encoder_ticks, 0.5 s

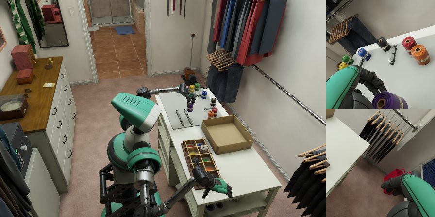R joints -61 77 117 108 97 -95 6, 377 -491 284, 0 0 -100, 100 0 0, 96, tips 15 -12 123, 21 106 124, 4 106 125, -13 107 122, -28 104 102. L joints 103 71 -72 104 60 -92 63, 567 389 174, 0 1 -100, -81 -58 -1, 34, tips 15 -20 124, 24 -69 125, 6 -70 126, -10 -41 64, -21 -39 58. Torso joints 167. Base. Camera -29 -1063 1293, 19 78 -60, 97 -24 0
1359,2920,3377,3277,3147,967,2117,96,15,-12,123,21,106,124,4,106,125,-13,107,122,-28,104,102,3225,2853,1226,3230,2727,998,2764,34,15,-20,124,24,-69,125,6,-70,126,-10,-41,64,-21,-39,58,167,0,0,2048

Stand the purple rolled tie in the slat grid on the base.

1359,2921,3379,3277,3147,966,2117,96,15,-12,123,21,106,124,4,106,125,-13,107,122,-28,104,102,3243,2749,1219,3337,2790,1020,2745,32,15,-23,124,23,-69,126,6,-69,125,-10,-41,65,-21,-40,58,166,0,0,2048
